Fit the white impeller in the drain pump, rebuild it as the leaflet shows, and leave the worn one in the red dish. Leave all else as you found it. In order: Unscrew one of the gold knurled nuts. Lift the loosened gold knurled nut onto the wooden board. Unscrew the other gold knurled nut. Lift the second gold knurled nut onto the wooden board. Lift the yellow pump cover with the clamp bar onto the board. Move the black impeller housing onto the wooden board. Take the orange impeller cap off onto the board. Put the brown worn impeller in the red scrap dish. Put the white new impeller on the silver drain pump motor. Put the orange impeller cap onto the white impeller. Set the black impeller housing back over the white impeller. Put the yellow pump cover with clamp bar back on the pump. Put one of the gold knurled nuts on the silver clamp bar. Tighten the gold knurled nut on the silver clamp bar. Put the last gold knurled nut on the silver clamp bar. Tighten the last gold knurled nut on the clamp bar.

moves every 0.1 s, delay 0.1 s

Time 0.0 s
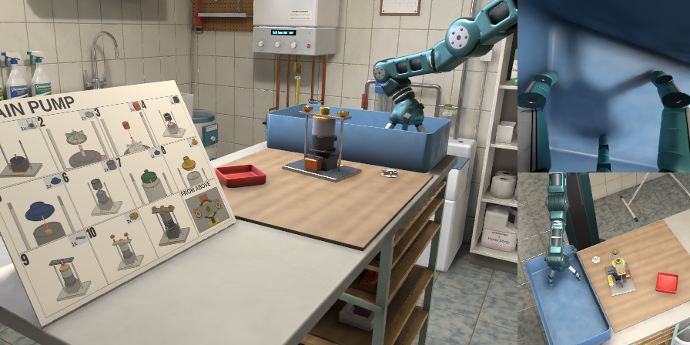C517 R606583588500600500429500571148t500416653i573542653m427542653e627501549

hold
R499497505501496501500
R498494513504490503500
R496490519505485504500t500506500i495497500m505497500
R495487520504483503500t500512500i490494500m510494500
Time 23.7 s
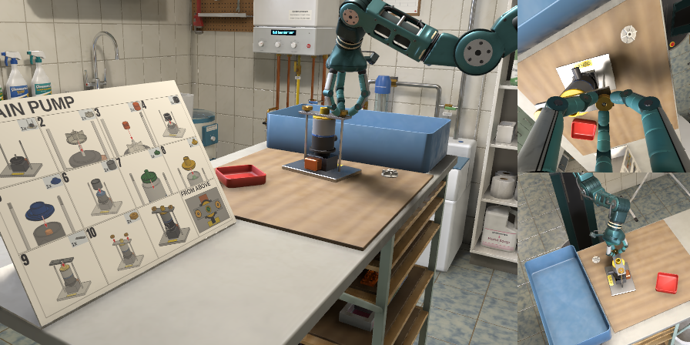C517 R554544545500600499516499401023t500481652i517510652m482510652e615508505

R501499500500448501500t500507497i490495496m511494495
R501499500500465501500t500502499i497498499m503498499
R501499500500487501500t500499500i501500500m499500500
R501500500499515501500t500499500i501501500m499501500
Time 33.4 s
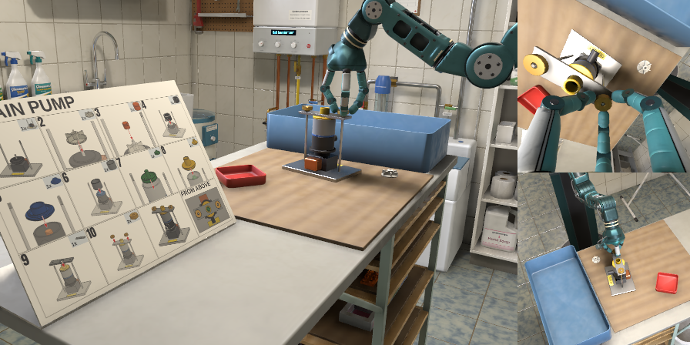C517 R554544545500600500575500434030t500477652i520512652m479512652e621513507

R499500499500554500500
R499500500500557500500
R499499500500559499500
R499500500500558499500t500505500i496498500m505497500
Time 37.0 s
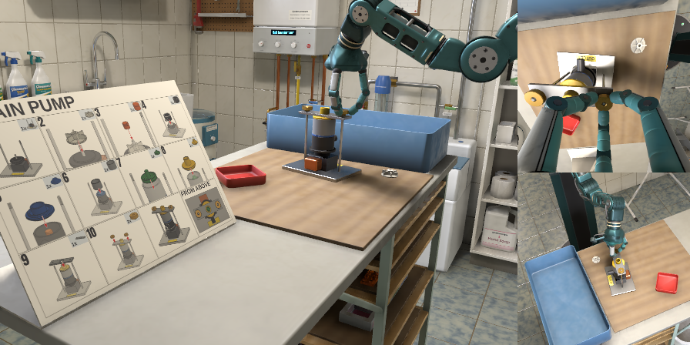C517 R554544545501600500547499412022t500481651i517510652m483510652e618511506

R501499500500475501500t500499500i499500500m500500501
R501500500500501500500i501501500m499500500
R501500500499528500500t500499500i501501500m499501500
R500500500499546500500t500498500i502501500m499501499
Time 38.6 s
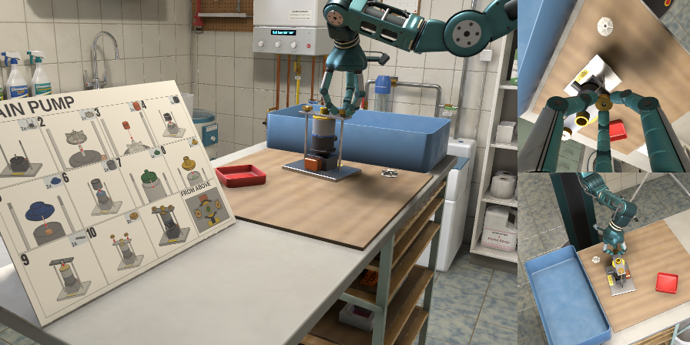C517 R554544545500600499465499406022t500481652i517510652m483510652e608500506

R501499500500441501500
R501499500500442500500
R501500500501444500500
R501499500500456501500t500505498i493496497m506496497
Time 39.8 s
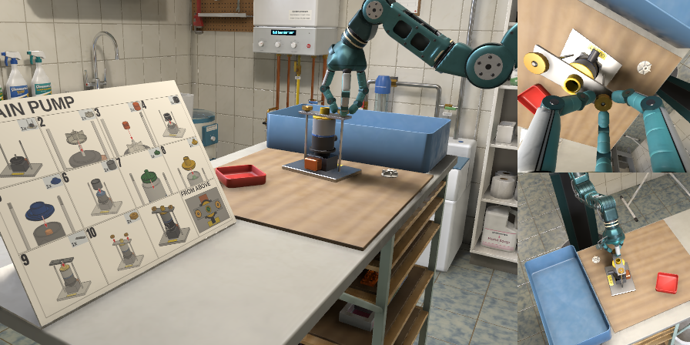C517 R554544545500600500579500439030t500476652i520512652m479512652e622514508

R500500500500511500500
R500500500500530500500
R500500499500546499500
R499500499500554499500
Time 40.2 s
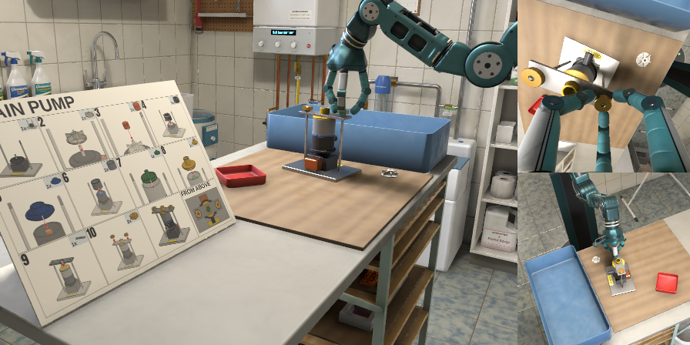C517 R554544545500600499559499419033t500475653i522513653m479512652e620513507

R499500500501558500500
R499500500501559500500
R499499500500558500500t500505500i495497500m504498501
R499499501500556499500
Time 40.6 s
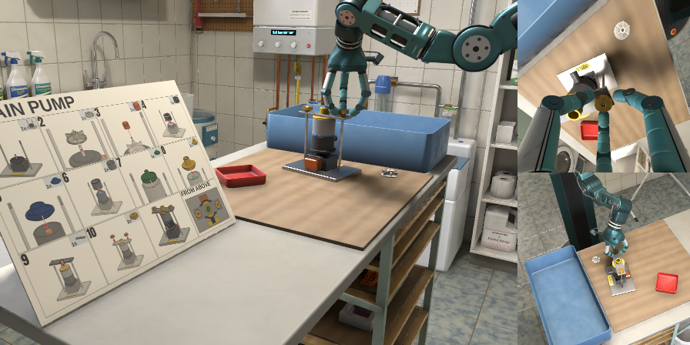C517 R554544545499600500480499402033t500475653i522512653m479512652e612505505

R500499501501544499500t500506500i495497500m504498500
R500499501501524500500t500506500
R500500500500498500500t500501500m503499499
R500500500499473500500t500504498i492495496m508496497
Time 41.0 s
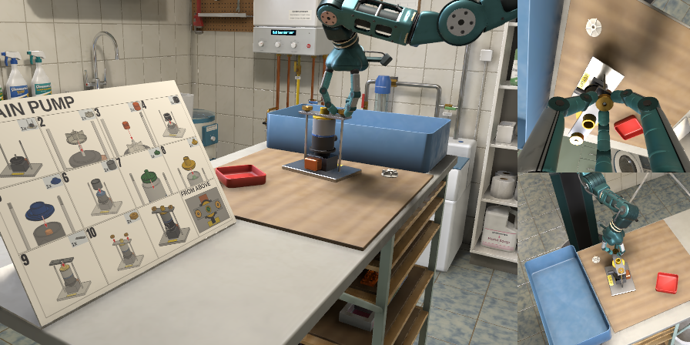C517 R554544545500600501435500424025t500481653i519511654m482511653e604493508

R500500499499454500500t500507496i487493494m512494495
R500500500500445500500t500508496i488493494
R500500500500442500500t500509496i488493494m512493494
R501500500500440501500t500509496i486492493m513493494
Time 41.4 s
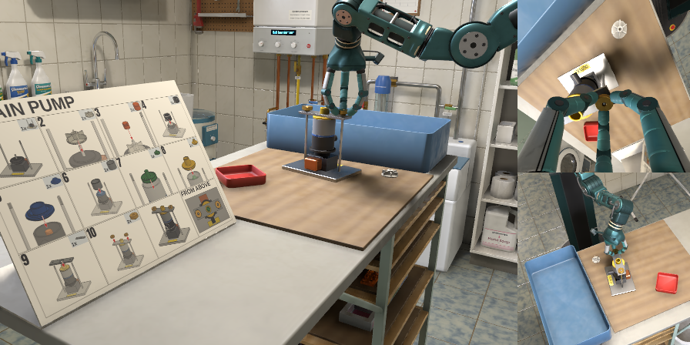C517 R554544545500600499495499400022t500481652i517510653m483510653e610503505

R501500500500442501500t500510495i485491492m514492492
R501500500501443501500
R501499500501456500500t500505498i493496497m507496497
R501499500500475500500t500500501i500500501m500500501
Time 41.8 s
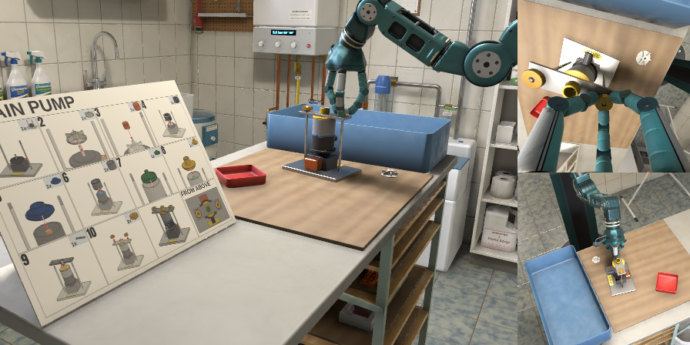C517 R553544545500600500570500428022t500481652i517510653m483510652e620513506

R501500500499502500500t500499500i501501500m499500500
R501500500499528500500t500499500i501501500m499501500
R501501500500546500500t500498499i502501499m499501499
R500500500500554500500t500498500i503502500m498501500
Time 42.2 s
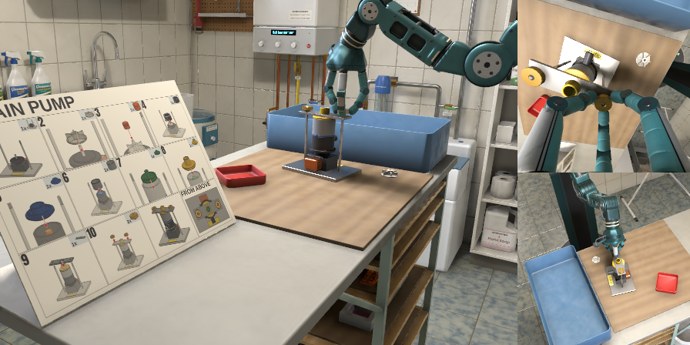C517 R554544545500600499559499419026t500479653i518511653m481511653e620513507

R500500500500558500500t500496499i504502499m497502499
R499499500500559500500t500497500
R499500500501558499500t500505500i495497500m505497500
R499500500501556499500t500504500i496498500m504498500
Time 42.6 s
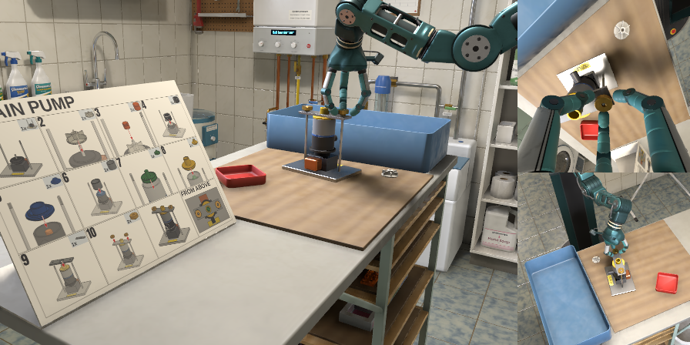C517 R554544545499600499480499402033t500475652i522513652m478513652e612505505

R500499500501544499500t500505500i496497500m504497500
R500499501500524500500t500501500i499499500
R500499500500498500500t500505498i494496497m506496497
R500500500499473500500t500508496i488493494m511494494
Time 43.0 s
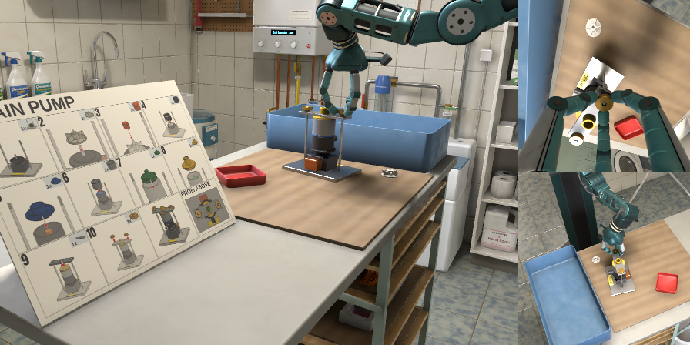C517 R554544545500600500435500424025t500480653i519511653m482510653e604492508

R500500500499454500500m510494495
R501499500500445501500t500507497i490494495m509495496
R501499500501441501500t500508497i489493494m510494495
R501499500500441500500t500509496i487493493m512493494
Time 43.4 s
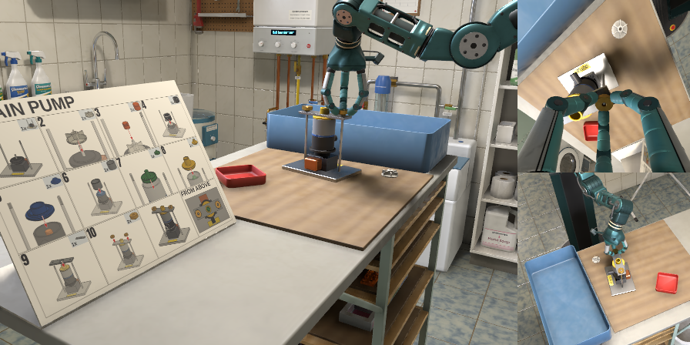C517 R554544545500600499495499400023t500481652i517510652m483510652e611504505

R501499500500442500500t500510496i486492493m513493494
R501499500500444501500
R501500500500456501500t500505498i493496497m507496497
R501501500500476501500t500499500i501500500m500500501
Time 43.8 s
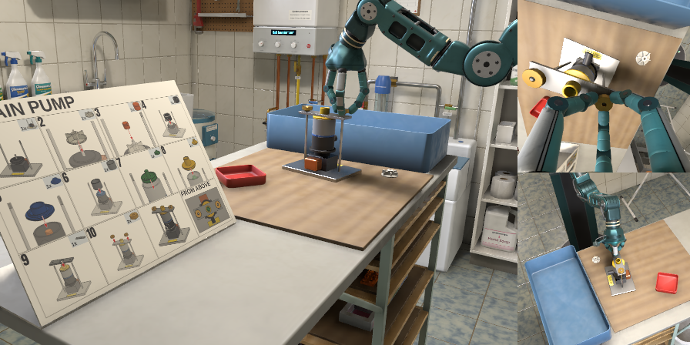C517 R554543545500600500570500428022t500481652i517510652m483510652e620512506

R501501500499502500500m499500500
R501501500499527500500t500498500i501501500m499501500
R500500500500546500500t500498500i502501500m499501499
R500500499500555499500t500498500i503502500m498501499
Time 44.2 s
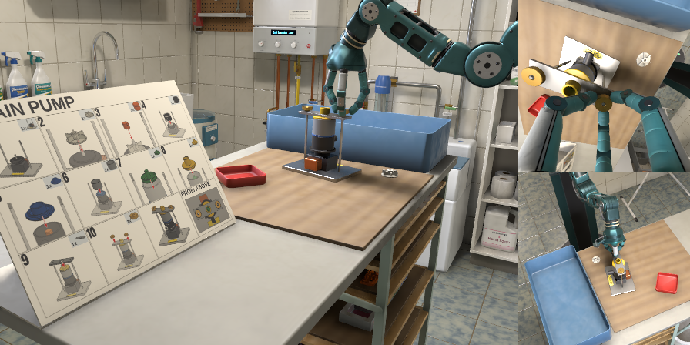C517 R554544545500600499559500420026t500479652i518511652m481511653e620513507

R499499500500558499500t500498500m498501500
R499500500500559500500m498501500
R499500500501558500500t500505500i496498500m504498500
R500500500501556499500t500505500i496498500
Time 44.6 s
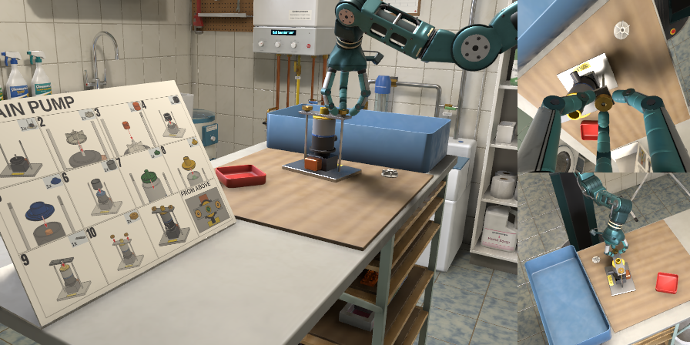C517 R554544545499600499480499402031t500477652i521512652m479512652e612505505

R500498501501543499500t500505500i496498500
R500499501500524500500t500501499i499499499m501499499
R500500500499498500500t500505498i494496497m506496497
R500500500499472500500t500509496i488493494m511493494
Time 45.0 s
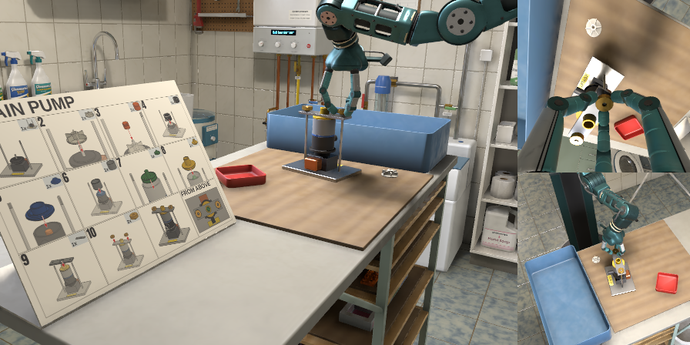C517 R554544545500600500435500424025t500480653i519511652m481511652e604492508

R500500499500454500500t500508497i490494496m510495496
R501499499500445501500i490494496m510494496
R501499500500442501500t500508496i489494495m511494495
R501499500500441500500t500510496i488493494m512493494
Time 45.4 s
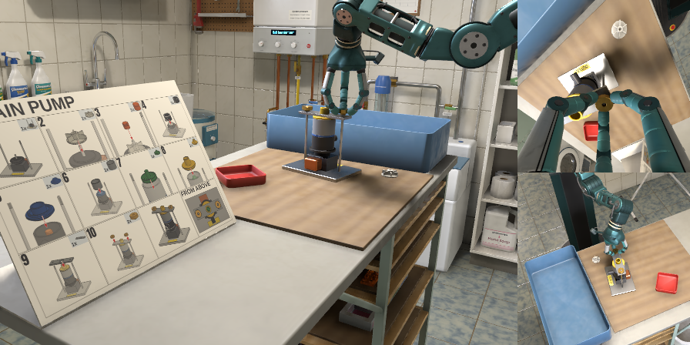C517 R554543545500600499496499400023t500481652i517510652m482510652e611503505

R501499500501442500500t500510495i487493493m513492493
R500499500500443501500
R500499500500456501500
R501499500500476501500
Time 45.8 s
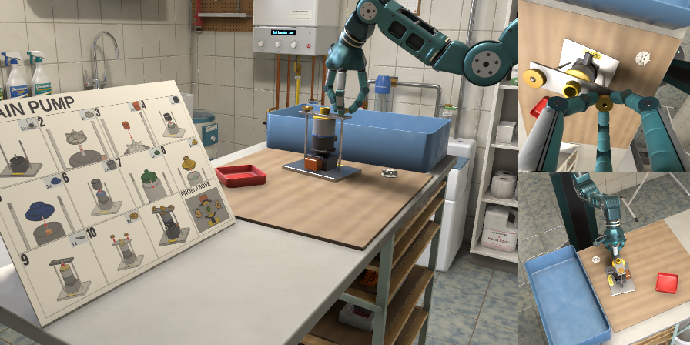C517 R554543545501600500570500428022t500482652i517510652m482510652e619512506

R501499500499491501500
R501499500499498500500
hold
R501500500500500500500t500506497i492496496m509495495
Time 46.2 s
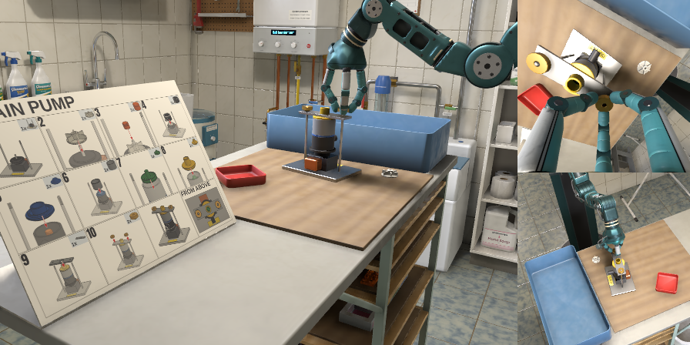C517 R554543545500600500579500439023t500481652i517510652m482510652e621513508

R501500500
R501493500m509495496
R500481500
R502472498500504500500
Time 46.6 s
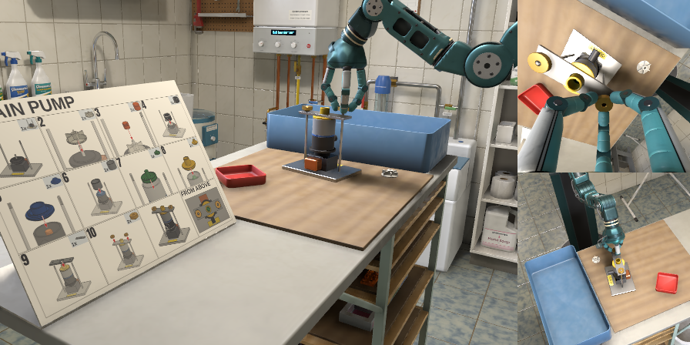C517 R554541545500600500579500439023t500481652i518510652m482510652e621513508

R505471494500510500500i491495496m510494496
R507479490500515500500
R508490488500518500500
R509500487500519499500t500508497i489494495m511493494
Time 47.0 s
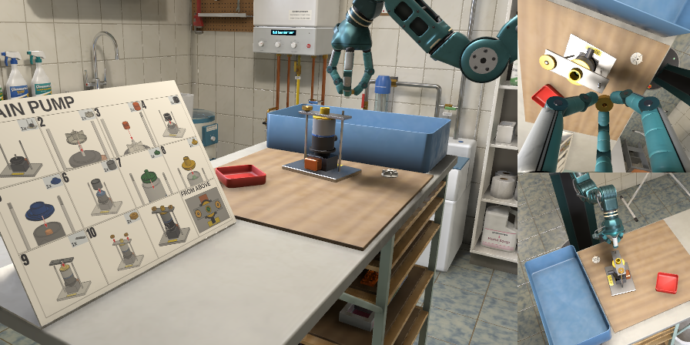C517 R556531542499600500569501427023t500481652i518510652m482510652e618511507

R509506487500519499500t500507498i490495496m510494495
R509510487500520500500t500508497i489494495m511493494
R509513488500520500500
R509515488500519499500i488493494m512493494
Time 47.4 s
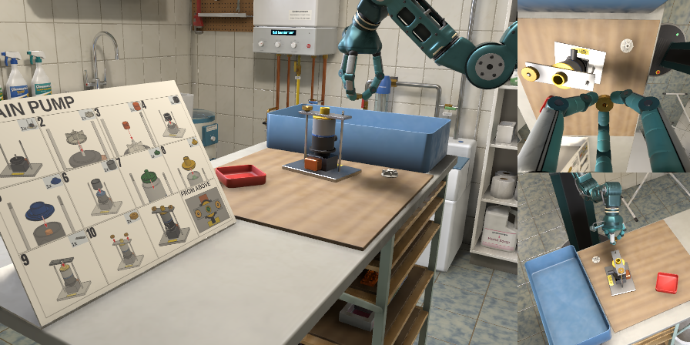C517 R560534537499600500545500411023t500481652i518510652m482510652e619513503

R509519488500519499500t500509496i487493494
R509525488500519500500
R509532488500519500500
R507541490500515499500
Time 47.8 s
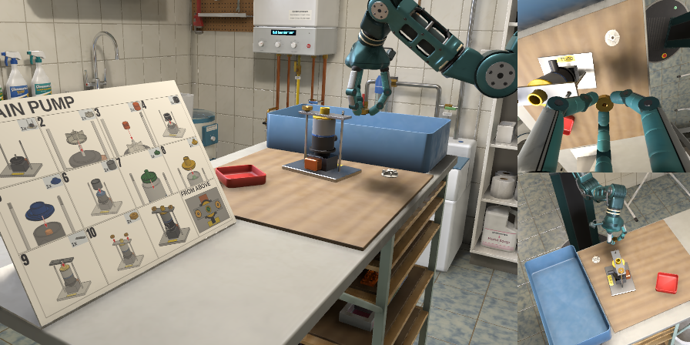C517 R563543532499600500519500402023t500482652i518510652m483510652e622517498

R504550494500508499500
R502556498499503500500
R500557500i487493493m513493493
R500550500i487493493
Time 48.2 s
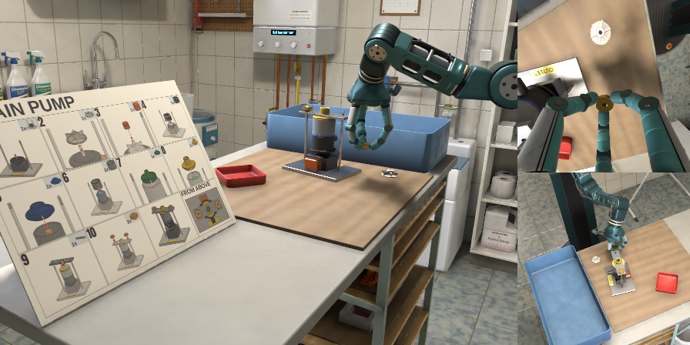C517 R565564530500600499507499400023t500482652i518510652m483510652e627522495

R500540500i487493493
R500528500m513493494
R500519500
R501512500t500505498i493496497m507496497
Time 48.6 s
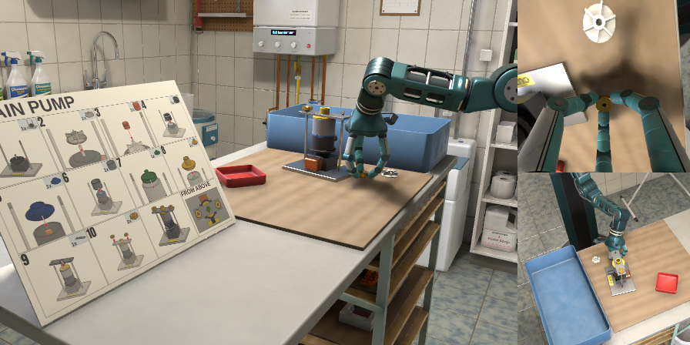C517 R565580530500600499507499400023t500482652i517510652m482510652e630524494

Rt500499500i500500501m501500500
R500501500i501500500m499500500
Rt500498500i501501500m499501500
Rt500498500i501501499m498501499
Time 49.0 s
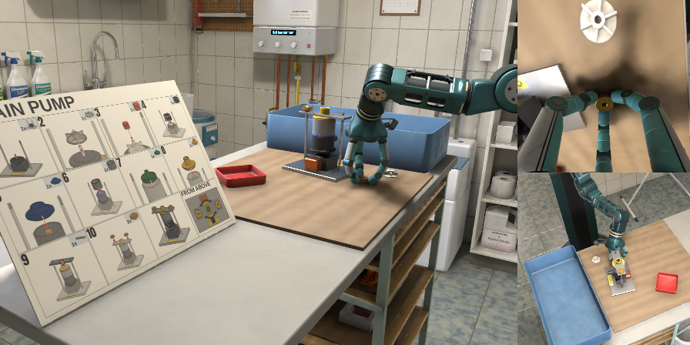C517 R565582530500600499507499400026t500480652i519511653m481511652e630524494

Rt500498499i502501499m498501499
Rt500497500i503502500m497502500
Rt500496500m498501500
hold
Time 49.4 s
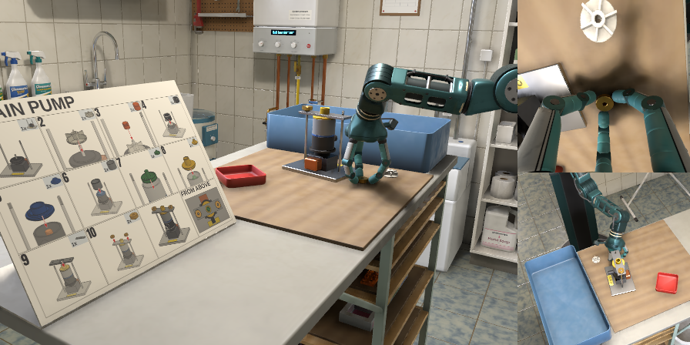C517 R565582530500600499507499400032t500477652i521512652m479512652e630524494

Rm499501500
Rt500499500
R500502500
hold
hold
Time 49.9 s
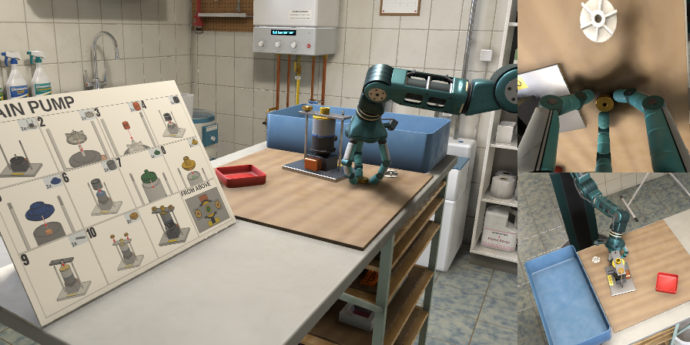C517 R565582530500600499507500400035t500474652i522513652m477513652e630524494

Rt500499501m500500501
Ri501501501
hold
Rt500499500
hold
R500495500
R500482500m499500500
R500467501t500501500
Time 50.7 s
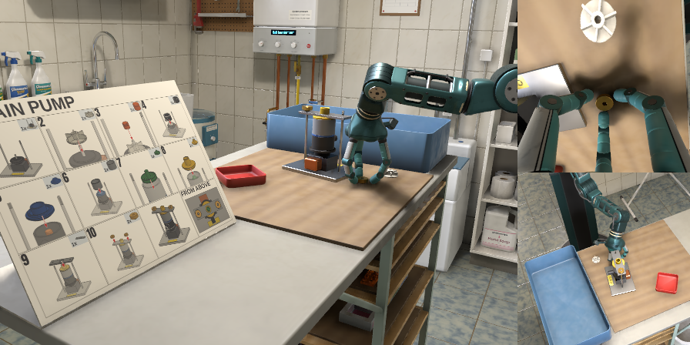C517 R565581530500600499507499400037t500473652i523513653m477513653e630524494

R500454500m500500499
R500448500i500500499
R499448500
R497454504500504499500
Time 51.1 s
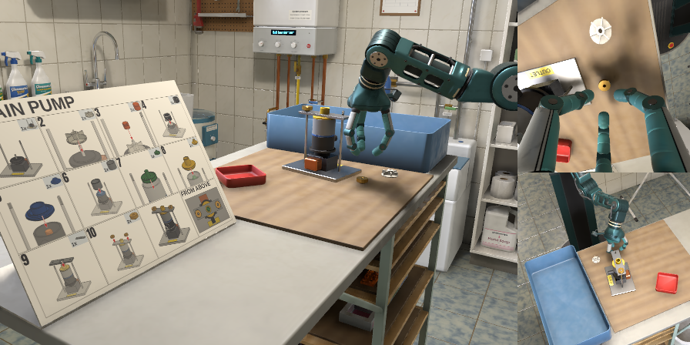C517 R565562530499600500507500400036t500474652i523513652m477513652e628523495

R493463509500511499500
R489470513500516500500
R487476514500518500500
R487479515500519499500
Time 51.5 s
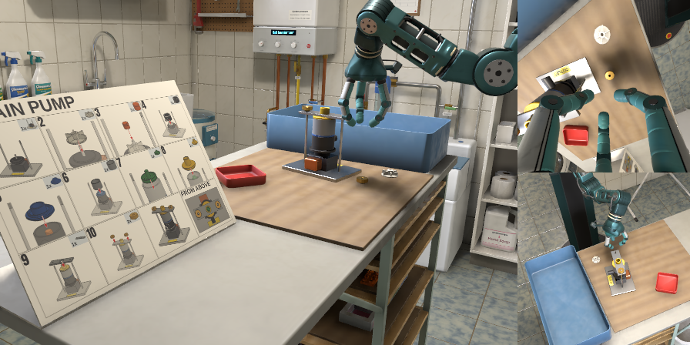C517 R562547534499600500491500400036t500474652i523513652m477513652e620516498

R487481515500519499500
R487482515500519500500
R487483514500518500500
R488484513500517500500
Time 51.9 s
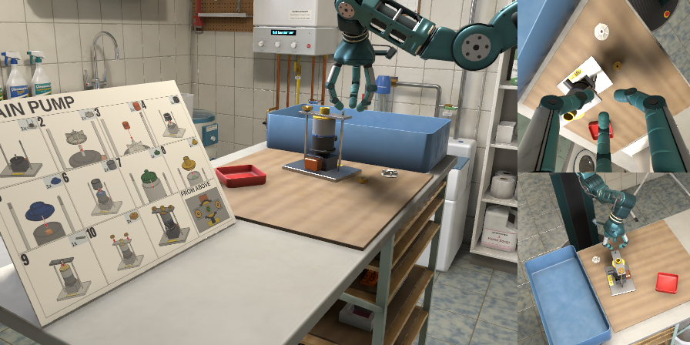C517 R556539540500600500464500407036t500474652i523513652m477513652e610504503

R489486512500516500500
R493491509500511500500
R497495504500505500500
R499499501
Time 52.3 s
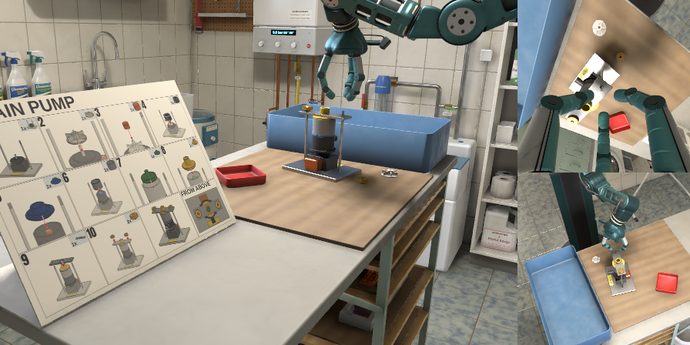C517 R552534544500600500447500415036t500474652i523513652m477513652e604492507

hold
hold
B504500500
B516500500
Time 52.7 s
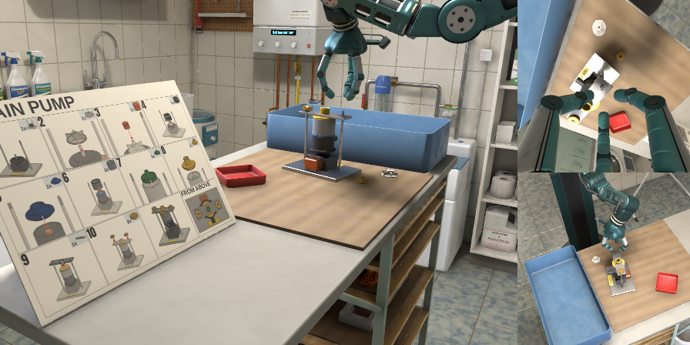C517 R552534544500600500446500416036t500474652i523513652m477513652e603491507

B532500500
R497503503500500500500 B545500500
B550500500
B546500500
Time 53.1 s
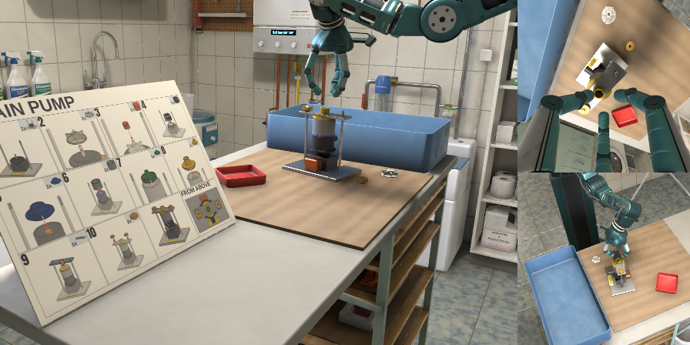C517 R543534553499600500446500416036t500474652i523513652m477513652e595492515

B535500500
R504496496 B518500500
hold
hold
